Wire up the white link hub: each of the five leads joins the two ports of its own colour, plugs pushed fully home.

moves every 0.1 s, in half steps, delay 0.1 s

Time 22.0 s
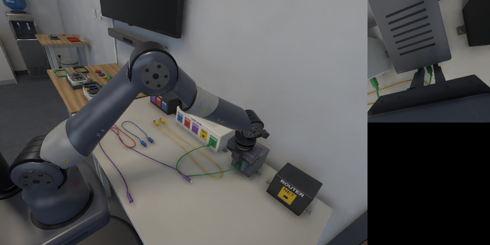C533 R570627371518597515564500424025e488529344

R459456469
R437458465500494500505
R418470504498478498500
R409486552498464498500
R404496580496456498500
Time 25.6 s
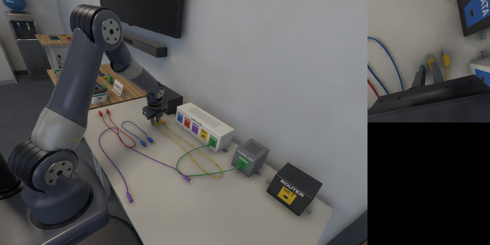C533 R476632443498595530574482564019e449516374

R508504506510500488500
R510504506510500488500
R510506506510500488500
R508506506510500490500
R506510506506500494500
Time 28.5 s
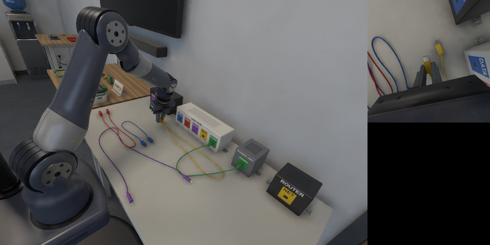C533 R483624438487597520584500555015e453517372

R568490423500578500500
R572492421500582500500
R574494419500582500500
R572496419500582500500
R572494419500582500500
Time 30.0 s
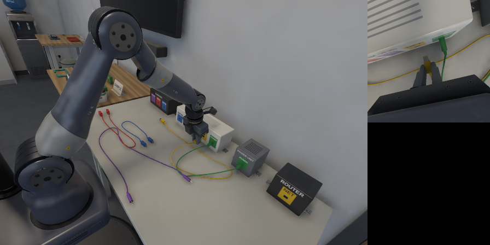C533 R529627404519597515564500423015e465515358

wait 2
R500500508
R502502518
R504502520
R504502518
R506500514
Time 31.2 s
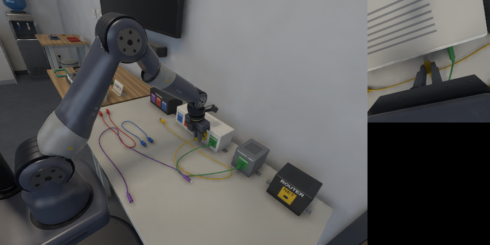C533 R531627411519597516564500423015e468518361

R510498506
R512498508502500498500
R512498510
R514498510504500496500
R516498514
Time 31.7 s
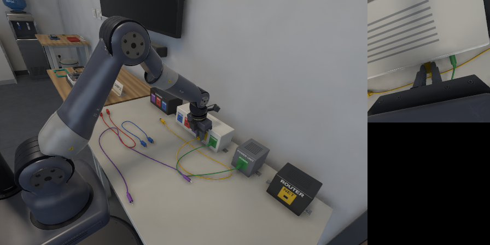C533 R534627412519597516564500423015e469520362

R520498516504500496500
R520496516504500494500
R524496520
R526498521
R526498521508500492500
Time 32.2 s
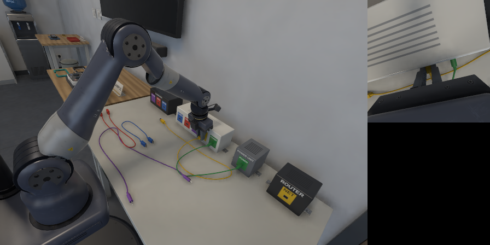C533 R534627413518597515564500424015e470521363

hold
hold
R512498510504500496500
R504498502500500500513
R502498500
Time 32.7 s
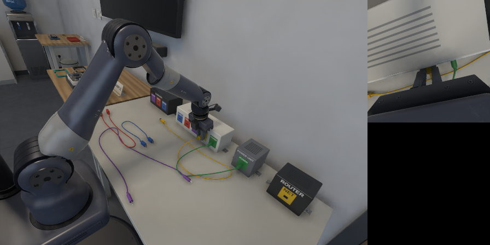C533 R535627414518597515565500424015e470521363

R500498500
hold
R498494498
R490480492
R480466482
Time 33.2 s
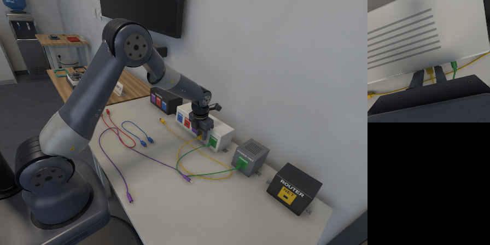C533 R535627414518597515565500424028e470521363

R461458469500498500500
R441458465500492500503
R428470499498466498500
R423486543496438496500
R423496570496424494500
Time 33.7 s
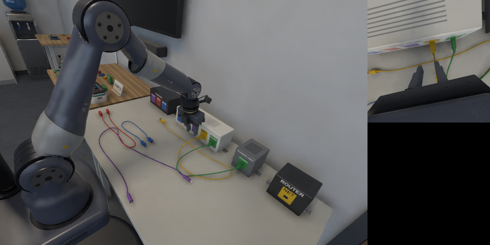C533 R521617411516597518578499437031e459512356

R424498581496418492500
R424498583498416492500
R422498584500414494500
R424498581500416494500
R428498577502420492500
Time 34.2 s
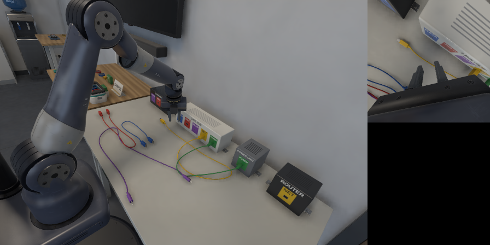C533 R499617433506597525599491511031e453512363

R437500569504430494500
R447508559504440494500
R463526543504456494500
R479542528504472494500
R494540514504486496500
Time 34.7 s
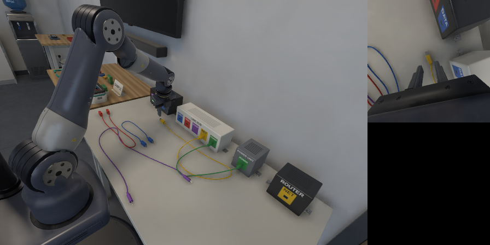C533 R485621449497596528578485561031e451516372

R500530504
R502516500
R500504498
hold
hold
hold
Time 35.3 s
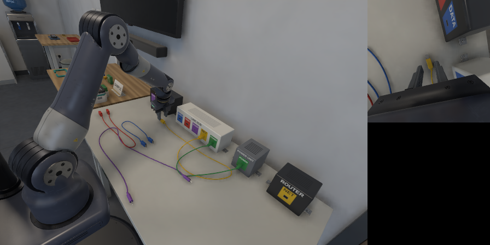C533 R485627450497596529575483564031e452519376

hold
R498506498502500498488
R494514496
R492516496500498500500
R496514498
R500516498
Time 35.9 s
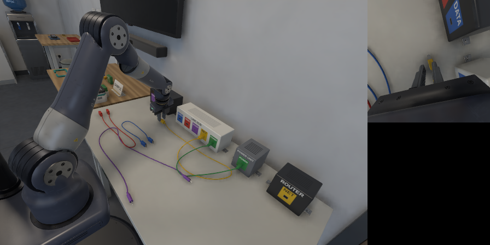C533 R484630450497596529575482564019e452519377

R500518498
R504510502504500496500
R506502504508500490500
R508504506510500488500
R508504506510500488500
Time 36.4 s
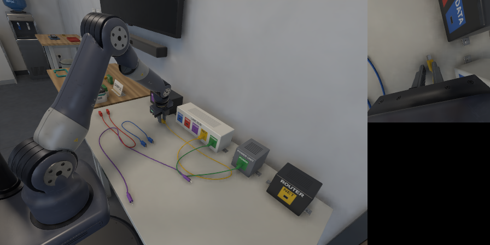C533 R485632451502594533574476563019e453520378

R508506504510500488500
R508508504510500488500
R506508502
R504508500
hold
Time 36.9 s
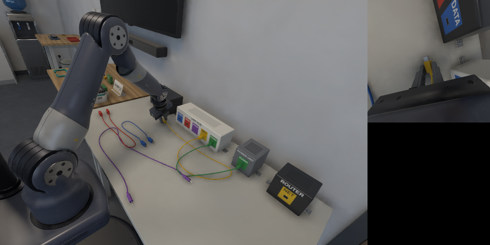C533 R487634453510591540571465561019e452520378

hold
R500498500500500500496
hold
R500500498498500502500
R500504500490500512500
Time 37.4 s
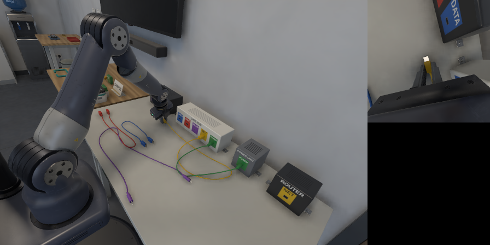C533 R487634453510591540571466561016e452520378

R502508500482500522500
R498508496477500528500
R494508492477500528500
R490508490482500524500
R488506490486500516500
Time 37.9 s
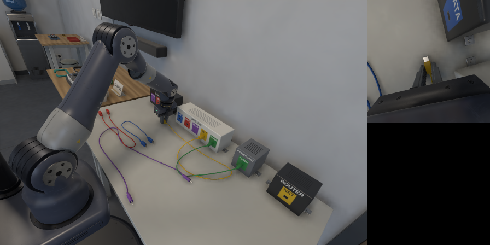C533 R487635452490597523576492565016e457526382

R490504492492500510500
hold
hold
R498502498500500500492
R498502498500500500492
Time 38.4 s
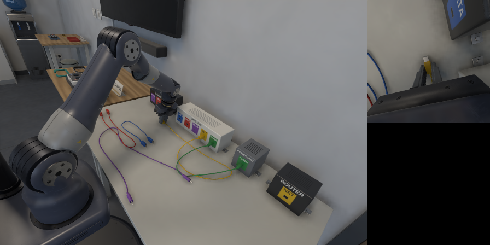C533 R485636452484597518576500565016e459528384

R498502498500500500492
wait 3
R498484488
R500464478
R509446462502504500500
R519442446502510500500
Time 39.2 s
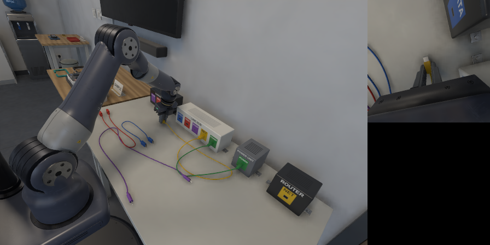C533 R485632449484597518576500565015e458525381

R539456427500518500500
R560476413498526500500
R570490407500532500500
R574496405500534500500
R574498405500534500500
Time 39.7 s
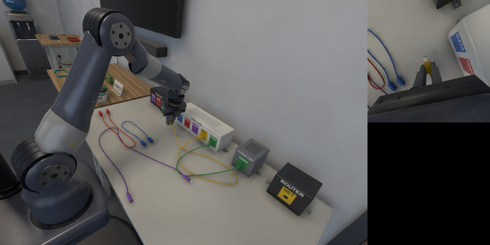C533 R498623430488597522587500549015e459516366

R576498403498536500500
R574496405498534500500
R574496405500534498500
R574498405500534498500
R576498403498534500500
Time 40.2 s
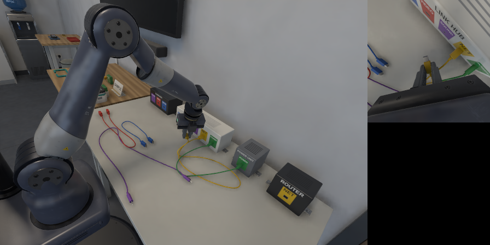C533 R518622404495597524598500518015e465514354

R574498405498534500500
R574496405500534498500
R574496405500534498500
R574498405500534500500
R574498403500534500500
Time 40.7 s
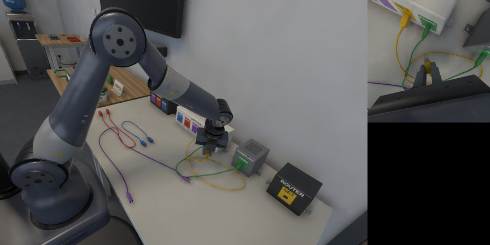C533 R539622378504597525599500485015e472515343

R574498403498534500500
R574498403498536500500
R574498403500536500500
R574496403500534498500
R572496405500534498500
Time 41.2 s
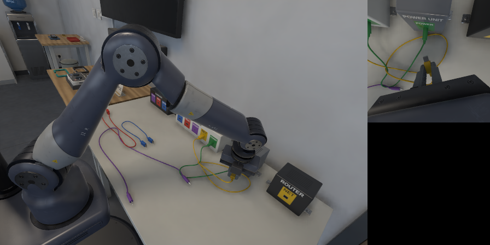C533 R560622352511597522588501453015e482521332

R572496407498534500500
R570498409498532500500
R567502425500528498500
R565508443500524498500
R558516479500516500500
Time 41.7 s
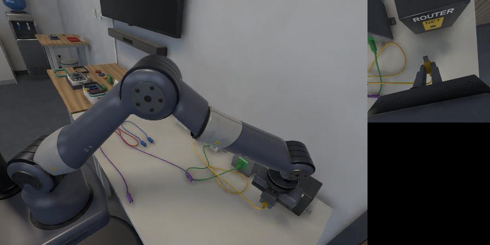C533 R580621328517597518570501429015e493532322

R550522511500508500500
R538520521
R524512518
R510506510
hold
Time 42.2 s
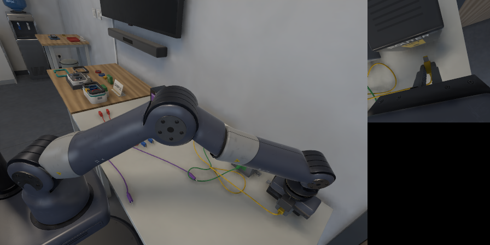C533 R593626328518597516564501423015e502545323

hold
hold
hold
hold
hold
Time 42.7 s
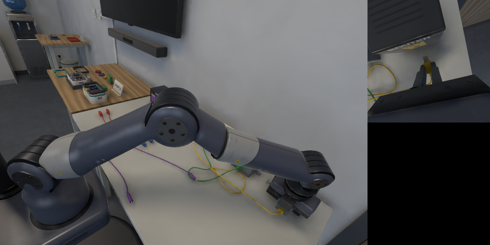C533 R593627328518597516564501423015e502545323

R498496502
hold
hold
hold
R500500508
R502502518
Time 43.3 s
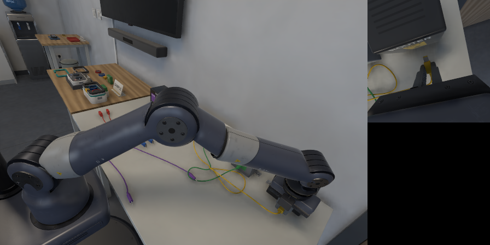C533 R593627328518597516564501423015e502545323

R502502524
R504500522
R506500516
R506500510
R506498508
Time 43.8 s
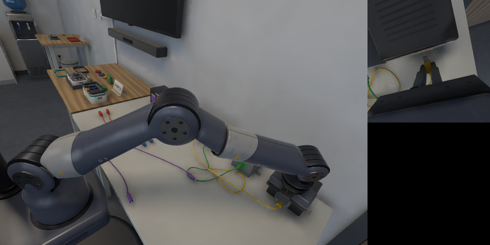C533 R594627334518597516564501423015e503546326

R508498508
R508498508500500498500
R506498506
R508498508
R512498512502500498500
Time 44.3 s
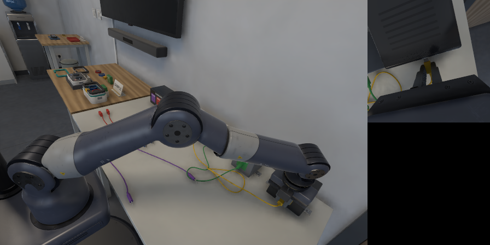C533 R597627335519597516564500423015e504549327

R512498514
R516498516502498496500
R516496516504498494500
R520496520
R524496524504500492500
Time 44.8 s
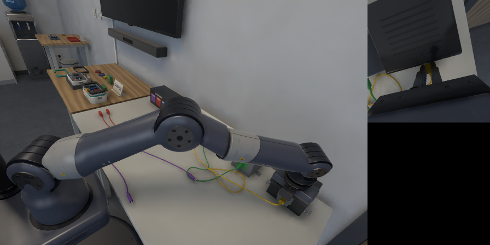C533 R598627337518597516565500424015e505552327

R524496522
R524496522506500492500
hold
hold
R512496512502500494500
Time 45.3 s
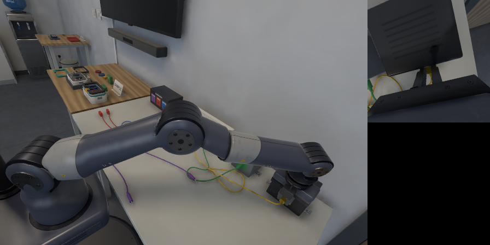C533 R599627337518597516565501424015e506554327

R502498502500500498513
R500498502502500500500
hold
hold
R496494496
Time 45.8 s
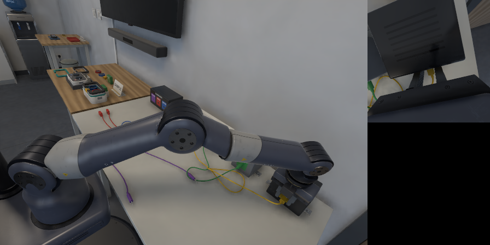C533 R600628338517597517565501424028e507554328

R490480492
R478464484
R459454469
R439456465498504500504
R416468498498516498500
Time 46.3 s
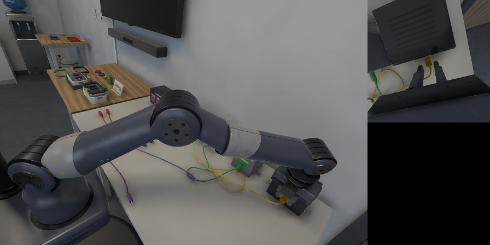C533 R595621334518597517565501424028e502545325

R401484538496528498500
R399494564494534498500
R399498574496538498500
R398500576496538500500
R398500576494538500500
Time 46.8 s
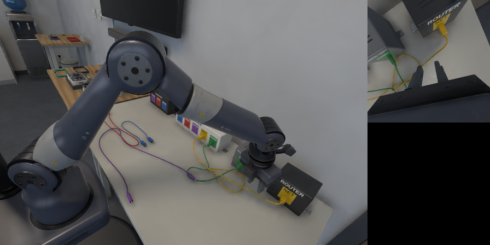C533 R570617344524597508543497410032e482521332

R401500574494538500500
R399500574496538500500
R399500574496538502500
R398498576496538502500
R398498576496538502500
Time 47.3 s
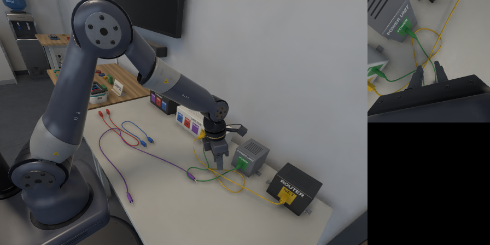C533 R542617364525597494509491401032e464511343

R399500574496538502500
R399500574496540502500
R399500574496540502500
R398500576496538504500
R396500576496538504500
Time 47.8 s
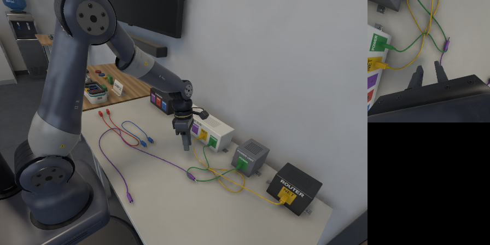C533 R515617384521596481473487405032e453508353

R398498576496538504500
R398500576496538506500
R405504570496536506500
R411508564496534506500
R433526545496524508500
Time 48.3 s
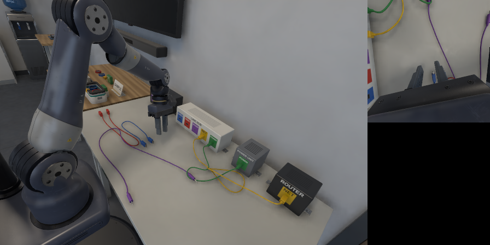C533 R487617405510595471443481420032e446510365

R458542523496516508500
R476542508496508506500
R488532502498504504500
R498516498498502504500
R502504498500500502500
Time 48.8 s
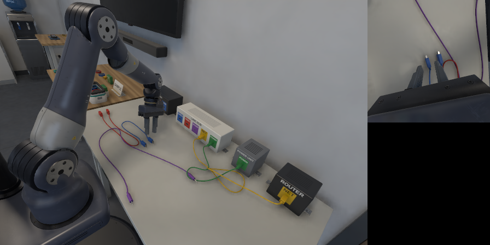C533 R475626411501594465433475430032e446516374

hold
hold
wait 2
R500500498
R502500496
hold
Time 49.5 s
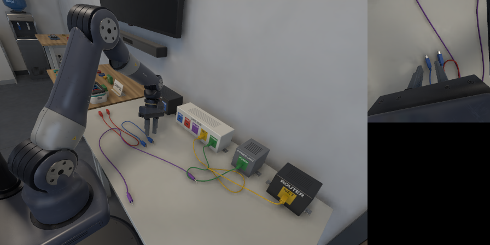C533 R476627411500594465434474430032e447516375

hold
hold
R504508498500500500488
R508514498
R510516500
R508514500
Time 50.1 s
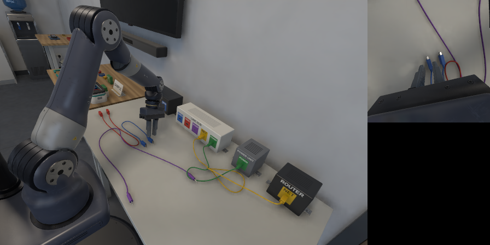C533 R477629411500594465434474430020e448517376

R502516498
R498516496
R496510494494500506500
R492508490486500514500
R492508488484500518500
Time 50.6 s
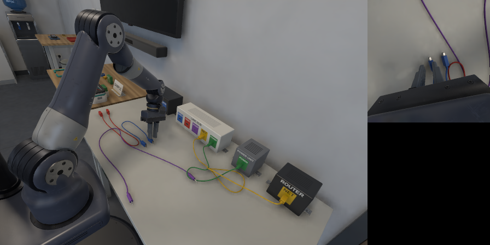C533 R477632411499593464434472430020e450519378

R490510488484500516500
R492510490484500516500
R494510492486500514500
R496510492492500508500
R496508494498500502496
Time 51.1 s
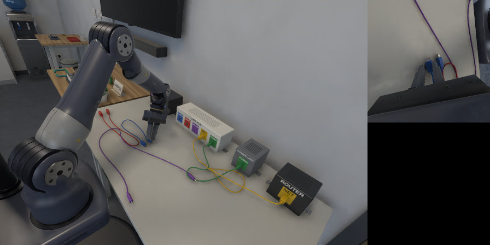C533 R475633409485585449440451436020e454526384

hold
R496506492502500498500
R494508492516500484500
R494512492531500471500
R494514492537500465500
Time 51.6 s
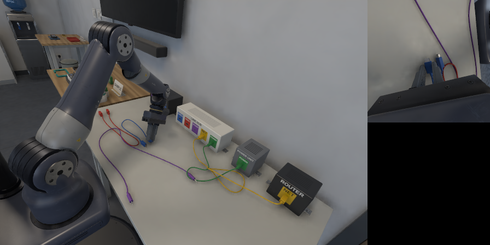C533 R475633408489588453438457434018e453524382

R494512492537500465500
R494510492531500471500
R494508492522500480482
R496506496510500490500
R498504496
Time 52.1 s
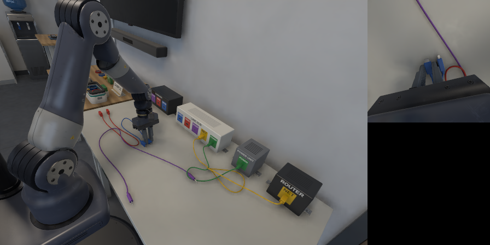C533 R474636407517597482432499427018e443512370

R498504496500500502500
hold
hold
R498486504
R498466516500500500500
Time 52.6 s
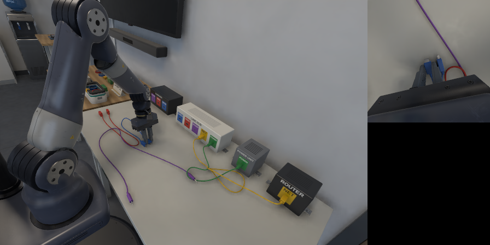C533 R474636407518597484432500427017e442512370

R497446534500492500500
R495438548500480500500
R493454564500458500500
R492476578500438500500
R492488586500426500500
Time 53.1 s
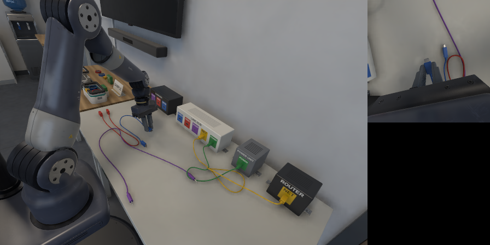C533 R473623418520597487445500417017e438510368

R492492586502424500500
R490494588502422500500
R490494588502420500500
R490494586502422500500
R490494582500426498500
